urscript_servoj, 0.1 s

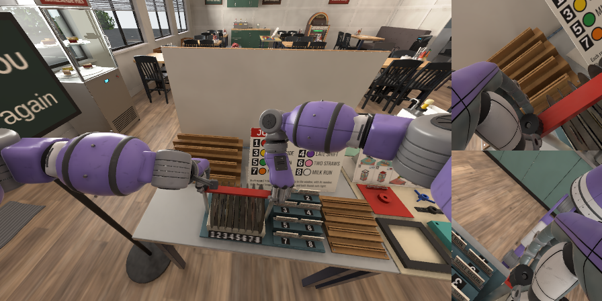R joints 106 25 -104 79 115 -103 -138, 427 -125 216, 0 0 -100, -98 -20 0, 27, tips 15 25 124, 21 67 125, 4 67 125, -13 65 122. L joints 99 50 -100 131 35 -78 88, 428 114 216, 0 0 -100, -100 4 0, 27, tips 15 -26 124, 21 -68 125, 4 -68 125, -12 -65 122. Torso joints 481. Base. Head 6 42. Camera 144 9 638, 73 8 -67, 11 -99 0
servoj([1.8548, 0.4335, -1.8090, 1.3731, 2.0045, -1.7911, -2.4093]) # right
rq_move(185) # right
set_thumb([0.015, 0.025, 0.124]) # right
set_index([0.021, 0.067, 0.125]) # right
set_middle([0.004, 0.067, 0.125]) # right
set_ring([-0.013, 0.065, 0.122]) # right
servoj([1.7249, 0.8693, -1.7448, 2.2935, 0.6144, -1.3536, 1.5415]) # left
rq_move(184) # left
set_thumb([0.015, -0.026, 0.124]) # left
set_index([0.021, -0.068, 0.125]) # left
set_middle([0.004, -0.068, 0.125]) # left
set_ring([-0.012, -0.065, 0.122]) # left
set_torso([0.481])
set_base([0.000, 0.000, 0.0000])
set_head([0.1070, 0.7392])

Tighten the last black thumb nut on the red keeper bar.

servoj([1.8462, 0.4560, -1.7944, 1.3743, 2.0296, -1.7664, -2.3379]) # right
rq_move(226) # right
set_thumb([0.016, 0.036, 0.122]) # right
set_index([0.021, 0.061, 0.124]) # right
set_middle([0.004, 0.064, 0.125]) # right
set_ring([-0.013, 0.063, 0.122]) # right
servoj([1.7336, 0.9049, -1.7527, 2.2921, 0.6241, -1.2604, 1.4343]) # left
rq_move(226) # left
set_thumb([0.016, -0.037, 0.122]) # left
set_index([0.021, -0.061, 0.124]) # left
set_middle([0.004, -0.064, 0.124]) # left
set_ring([-0.012, -0.063, 0.122]) # left
set_base([0.000, 0.000, -0.0005])
set_head([0.1059, 0.7376])
